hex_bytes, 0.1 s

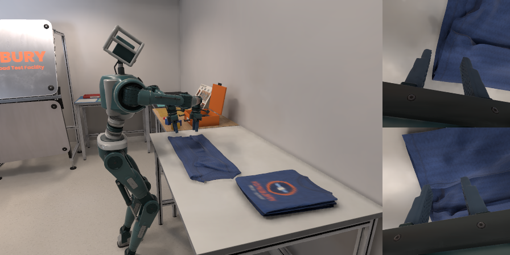R 26 510 1687, -6 99 -9, 35 -6 -94, 44. L -115 520 1692, 16 99 -1, 28 -6 -96, 44. Base. Camera 581, 0 28 96, 100 1 0

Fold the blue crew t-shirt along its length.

80B75D83A7FC7FF8409A57FE80E8247FA7F47FF98C800800800
